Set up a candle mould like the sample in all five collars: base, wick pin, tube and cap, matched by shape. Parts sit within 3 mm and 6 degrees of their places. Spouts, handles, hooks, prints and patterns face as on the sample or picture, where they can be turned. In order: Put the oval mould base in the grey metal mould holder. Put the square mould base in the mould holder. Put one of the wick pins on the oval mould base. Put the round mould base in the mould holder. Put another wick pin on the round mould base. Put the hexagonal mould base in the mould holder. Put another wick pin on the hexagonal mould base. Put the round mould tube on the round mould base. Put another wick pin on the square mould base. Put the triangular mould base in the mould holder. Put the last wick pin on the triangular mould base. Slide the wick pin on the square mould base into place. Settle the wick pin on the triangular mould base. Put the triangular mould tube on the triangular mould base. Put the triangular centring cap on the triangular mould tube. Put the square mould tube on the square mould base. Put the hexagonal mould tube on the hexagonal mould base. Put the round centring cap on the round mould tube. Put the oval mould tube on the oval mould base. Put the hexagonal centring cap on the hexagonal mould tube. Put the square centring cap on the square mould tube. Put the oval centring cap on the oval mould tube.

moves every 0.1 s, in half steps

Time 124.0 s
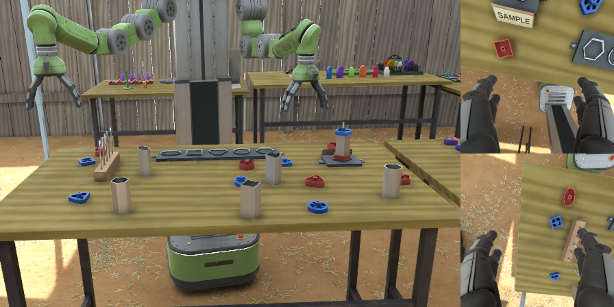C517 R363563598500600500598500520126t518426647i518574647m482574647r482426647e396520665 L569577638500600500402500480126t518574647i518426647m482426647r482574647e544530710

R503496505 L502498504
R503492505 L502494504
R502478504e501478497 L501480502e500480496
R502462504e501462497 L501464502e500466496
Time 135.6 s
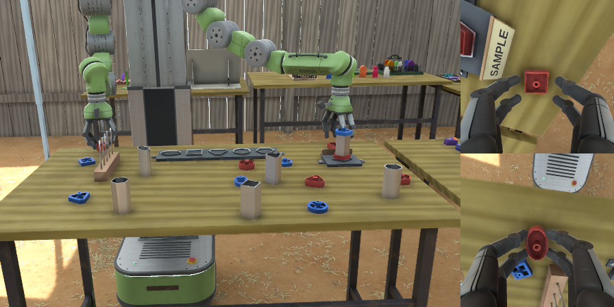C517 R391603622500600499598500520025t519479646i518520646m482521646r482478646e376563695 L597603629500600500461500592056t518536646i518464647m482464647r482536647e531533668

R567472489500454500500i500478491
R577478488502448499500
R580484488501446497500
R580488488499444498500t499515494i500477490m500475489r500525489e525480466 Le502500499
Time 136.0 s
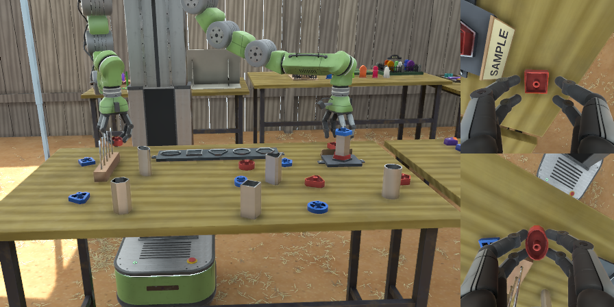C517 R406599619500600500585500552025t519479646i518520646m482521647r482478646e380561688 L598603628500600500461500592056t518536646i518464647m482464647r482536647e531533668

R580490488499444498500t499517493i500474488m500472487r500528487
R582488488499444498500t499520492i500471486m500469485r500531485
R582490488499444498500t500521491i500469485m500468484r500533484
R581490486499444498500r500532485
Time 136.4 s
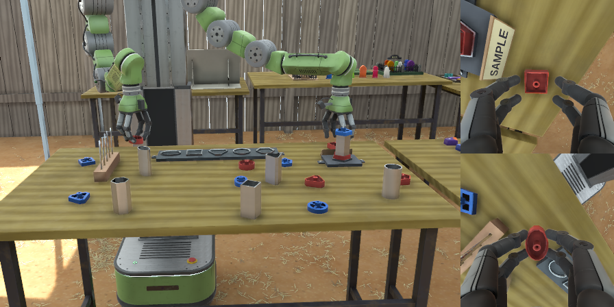C517 R423597616500600500558500582025t519479646i518520646m482521646r482478646e386557680 L598603629500600500461500592056t518536646i518464647m482464647r482536647e531533668

R581492486501446497500
R579494487499446498500
R578498489499446498500
R574506490499448498500
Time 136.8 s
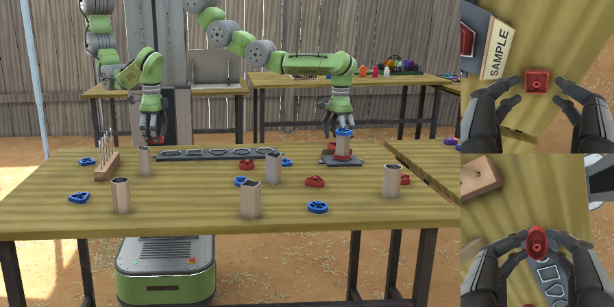C517 R440596613500600500522500597025t519479646i518520646m482521646r482478646e395553673 L598603628500600500461500592056t518536646i518464647m482464647r482536647e531533668

R563512491499456498500
R545516494499468498500
R526516497499480498500
R511512499
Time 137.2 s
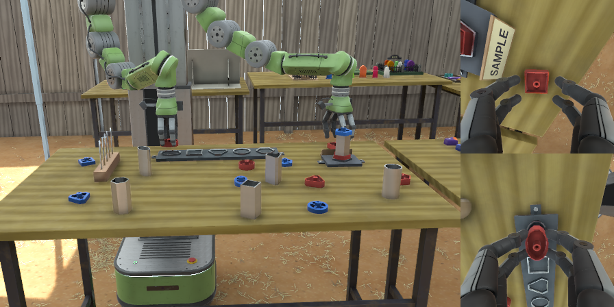C517 R450599611500600501499499600025t519479646i518520646m482521646r482478646e401552669 L598603628500600500461500592056t518536646i518464647m482464647r482536647e531533668

R503506501499498498500t499518493i501473488m501472487r501529487
Rt499513495i501479492m501477491r501523491
Rm501477491r501524491
Rt499514495m501477491r501524491
Rm501477491r501524491
hold
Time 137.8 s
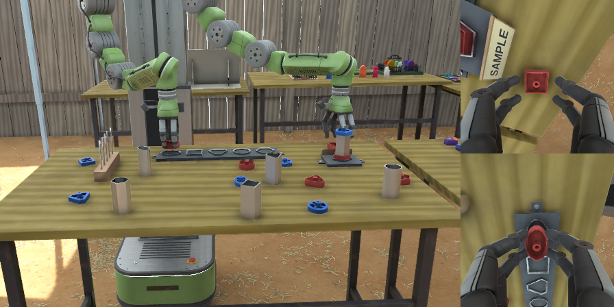C517 R451601611500600500497500600025t518479646i518520646m482521646r482478646e401552669 L598603628500600500461500592056t518536646i518464647m482464647r482536647e531533668

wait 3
R496508502 L496498500
R495516503 L495502498
R495520503 L492510498
R496516502 L493514499
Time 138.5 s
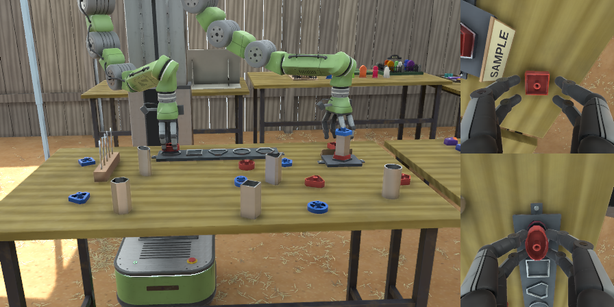C517 R451603611500600500497500600025t518479646i518520646m482521646r482478646e401553669 L597604628500600500461500592056t518536646i518464647m482464647r482536647e531533667

R496514502 L496516500
R498512501 L498516501
R499510503 L497512504
R499508503 L497508504
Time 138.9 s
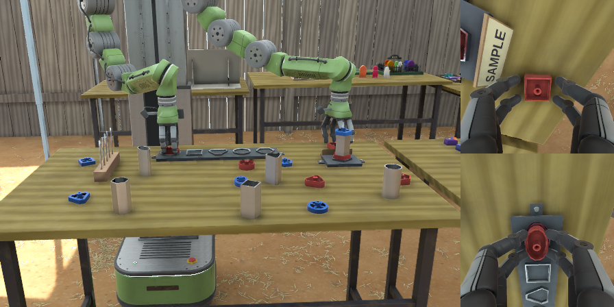C517 R451606611500600500497500600025t518479646i518520646m482521646r482478646e400554669 L597608628499600500461500592056t518536646i518464647m482464647r482536647e531533667

hold
Rt500517494i501476490m501474489r501527489
Rt500519493i501473488m501471487r501530487
Rt500521491i501470485m501468484r501533484
Rm501468484r501533484
Ri501470486m501468485r501533485
